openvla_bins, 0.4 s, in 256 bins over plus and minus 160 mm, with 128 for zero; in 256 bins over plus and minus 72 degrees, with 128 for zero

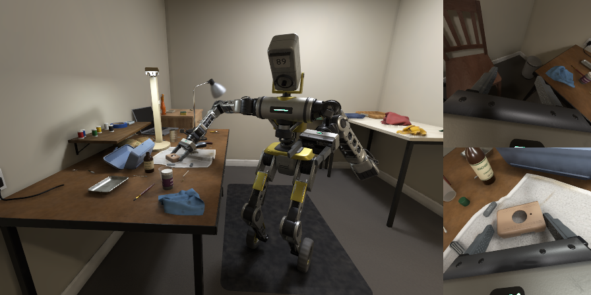R -268 54 1258, -62 73 -31, -63 -21 75, 104. L 255 30 661, -70 54 -47, -65 -21 73, 80. Base. Camera 424, 0 -96 -28

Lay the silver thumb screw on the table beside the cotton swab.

127 116 125 128 129 128 242 128 128 128 128 128 128 185 128 128 128
